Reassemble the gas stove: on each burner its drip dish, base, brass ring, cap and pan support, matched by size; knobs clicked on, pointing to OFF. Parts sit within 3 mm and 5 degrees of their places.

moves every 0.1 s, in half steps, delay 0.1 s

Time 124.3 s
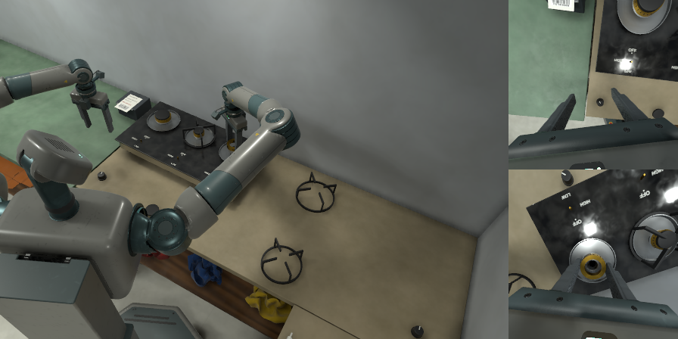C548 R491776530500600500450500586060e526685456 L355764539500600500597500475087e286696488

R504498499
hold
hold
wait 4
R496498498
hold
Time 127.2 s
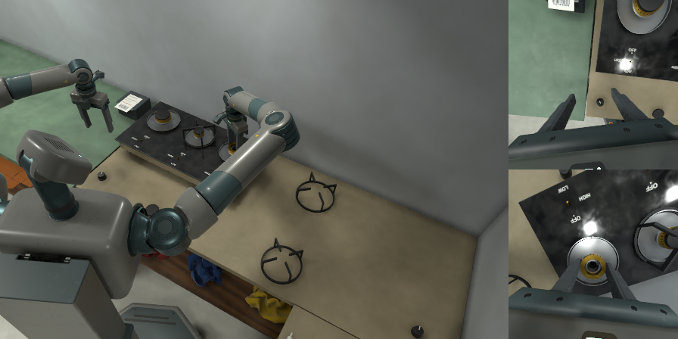C548 R491782531500600500450500586076e526688457 L355764539500600500597500475087e286696488

R499498496
R499496496
R502482496500498500500
R508466494500490500500
R526452481500470500500
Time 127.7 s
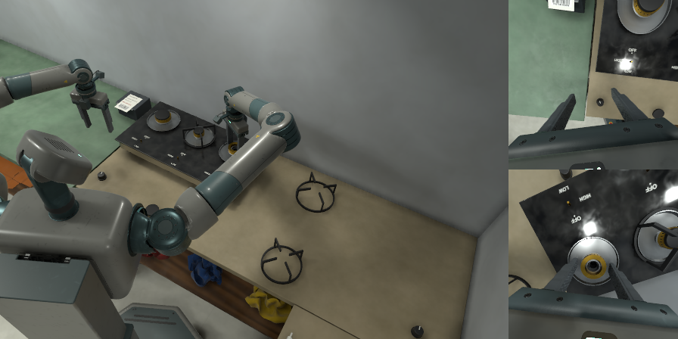C548 R492780531499600500449500586076e527687456 L355765539500600500597500475087e286696488

R547448469498446501497e527486467
R568454457497426503500
R580466452495412504492
R587480449494406502500
R589492447494404502492
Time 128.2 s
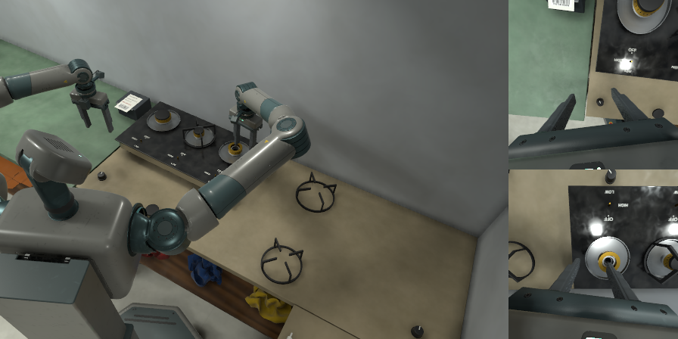C548 R505772523498600498414499551065e535687446 L355764539500600500597500475087e286696488

R590502446493404501500
R589508444493402501492
R590514446494402499500e531520459
R590520446494402499492e528518459
R590524446493402498500
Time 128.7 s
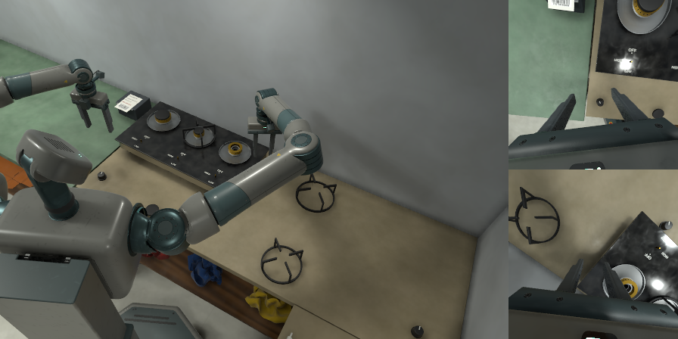C548 R521774514500600493400500491040e542691438 L355765539500600500597500475087e286696488

R590526446495402497492
R592530448493402495500
R592534448493402495500
R591534450495402494500
R590534449496402495500e526524447
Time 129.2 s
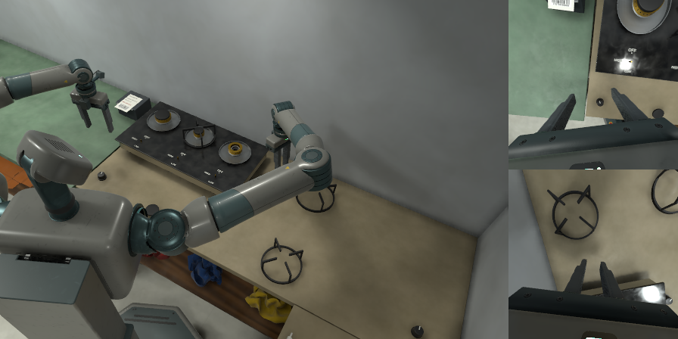C548 R541780503508599492429500430033e549695427 L355764539500600500597500475087e286696488

R589534450498402494500e527530439
R589532450498404494500e528538433
R582528455499412493500
R575520462499422493500
R555514470499438496500
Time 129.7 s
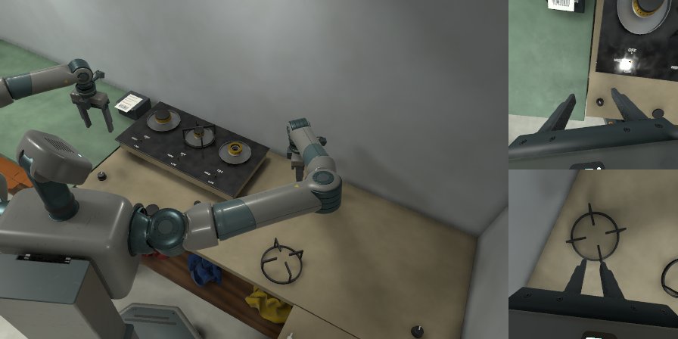C548 R560788493515599499493500400033e556704410 L355764539500600500597500475087e286696488

R537508479499454496500
R523504487500470497500
R514502491500482497500
hold
R502498496
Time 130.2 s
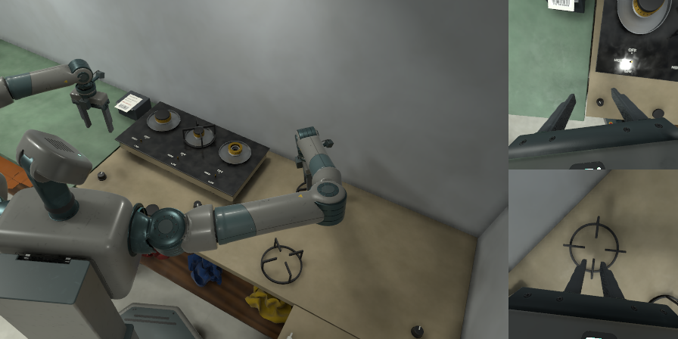C548 R566790490517599502515500401033e557705405 L355765539500600500597500475087e286696488

hold
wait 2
R499506498500498500500
R500518497500496500500
R500530497
R500532497500498500488
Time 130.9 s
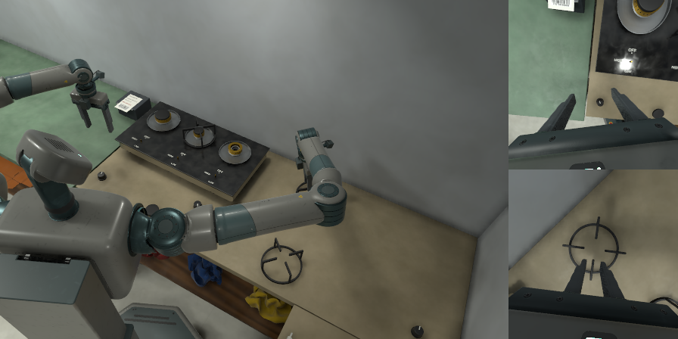C548 R567791490517599503517500401033e557706405 L355764539500600500597500475087e286696488

R499528498
R497520497
hold
hold
hold
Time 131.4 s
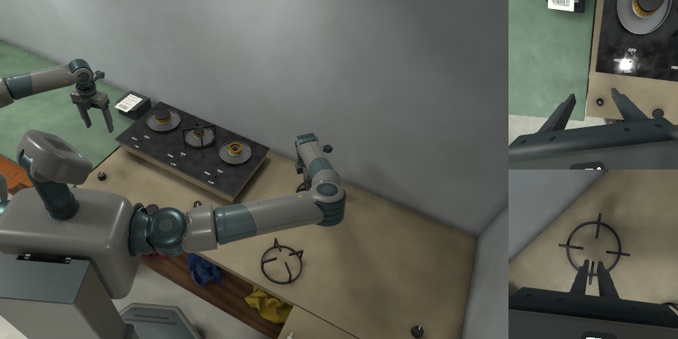C548 R567797490517599503518500402021e557707406 L355764539500600500597500475087e286696488

R499498498500500500479
hold
hold
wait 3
R491478502500498500500
R482458507500496500500
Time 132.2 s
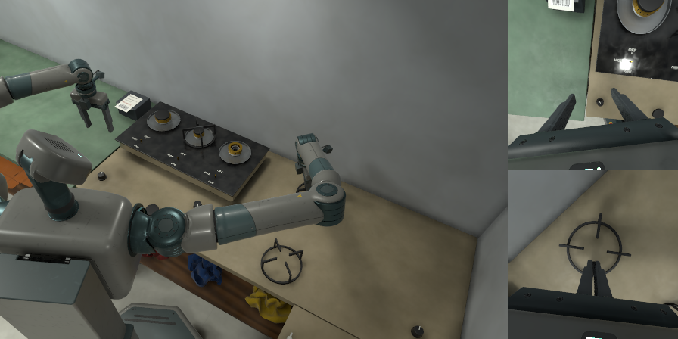C548 R567797490517599503518500402006e557707406 L355764539500600500597500475087e286696488

R460428518502488499500
R436408529502482499500e492466522
R415396542502474499500e488460536
R401398550500470500500
R393406552499468498500
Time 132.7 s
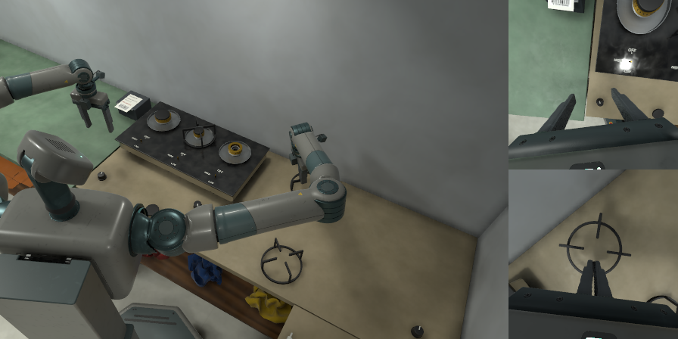C548 R559784494516599505526500404006e556703407 L355765539500600500597500475087e286696488

R387416555500466500500
R384424557500466500500
R379430558500464500500
R376436561500464500500e461454582
R375440562502462499500e457454583
